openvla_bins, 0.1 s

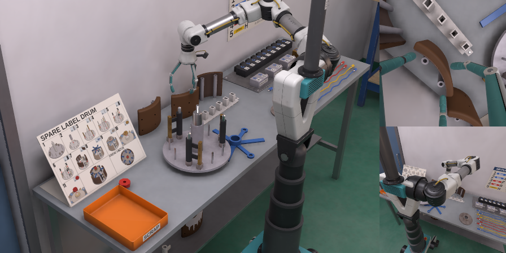R -9 -173 2597, 0 83 56, -40 51 -76, 96, tips 0 -69 200, 21 13 199, -60 35 200. Base. Camera 1463, 1 -83 -56

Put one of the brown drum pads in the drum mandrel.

128 131 129 128 128 128 132 128 131 128 125 126 128 131 126 128 128 128 128
